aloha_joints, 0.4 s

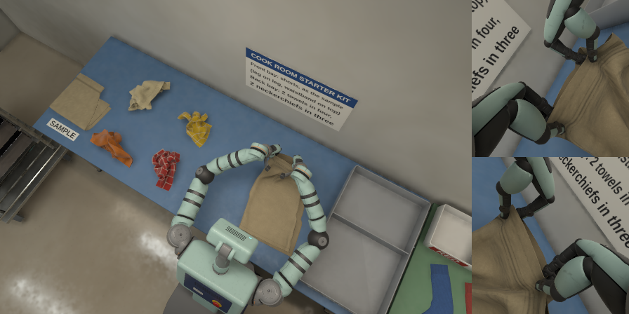R joints 109 42 -52 71 96 -93 56, 713 -58 134, 2 1 -100, 92 38 3, 0, tips 14 25 104, 18 38 104, 4 37 105. L joints 103 36 -39 71 90 -102 56, 711 53 134, 2 -1 -100, -92 40 -3, 0, tips 13 -25 104, 17 -37 104, 4 -33 103. Torso joints 88. Base. Camera 132 -111 1707, 28 19 -94, 51 -86 -2
[1.804, 0.636, -0.682, 1.236, 1.573, -1.789, 0.979, 0.00, 0.013, -0.025, 0.104, 0.017, -0.037, 0.104, 0.004, -0.033, 0.103, 1.897, 0.732, -0.907, 1.237, 1.671, -1.631, 0.981, 0.01, 0.014, 0.025, 0.104, 0.018, 0.038, 0.104, 0.004, 0.037, 0.105, 0.088, 0.000, 0.000, 0.000]

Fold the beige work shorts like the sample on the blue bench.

[1.821, 0.700, -0.685, 1.404, 1.665, -1.889, 1.139, 0.00, 0.017, -0.059, 0.088, 0.014, -0.016, 0.090, 0.005, -0.026, 0.098, 1.918, 0.815, -0.901, 1.406, 1.740, -1.706, 1.114, 0.00, 0.017, 0.059, 0.087, 0.014, 0.017, 0.090, 0.005, 0.026, 0.098, 0.088, 0.000, 0.000, 0.000]
